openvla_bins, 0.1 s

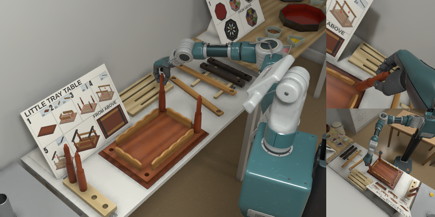R -7 -118 1807, -5 76 65, -76 -45 47, 13, tips 14 32 125, 20 60 126, 4 60 126, -10 40 66, -22 39 60. Base. Camera 1308, 1 -75 -66

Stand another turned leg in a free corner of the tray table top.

128 129 129 128 128 128 0 128 128 128 128 128 128 128 128 128 128 128 128 128 128 128 128 128 128
